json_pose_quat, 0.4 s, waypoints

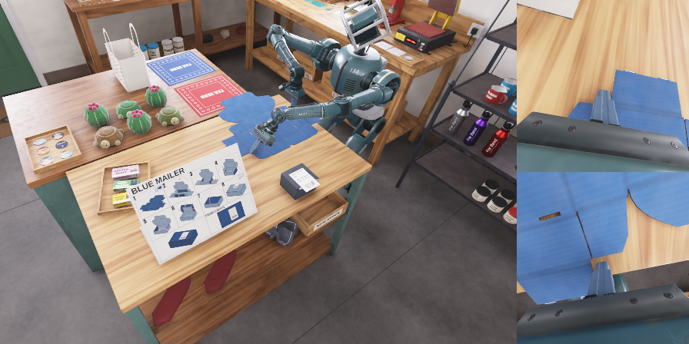R 354 -111 18, -1 0 -100, 0 -100 0, 0. L 767 88 25, 65 -1 -76, -1 -100 1, 0. Base. Camera 1426 1004 1054, -42 -55 -72, -82 57 4
{"right": {"position": [0.354, -0.111, 0.018], "rotation": [0.002, -1.000, -0.001, 0.004], "gripper": 0.000}, "left": {"position": [0.767, 0.088, 0.025], "rotation": [0.005, 0.938, -0.003, 0.346], "gripper": 0.000}, "base": [0.000, 0.000, 0.000]}

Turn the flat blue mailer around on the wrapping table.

{"right": {"position": [0.356, -0.110, 0.005]}, "left": {"position": [0.768, 0.089, 0.010], "rotation": [0.005, 0.939, -0.002, 0.345]}}
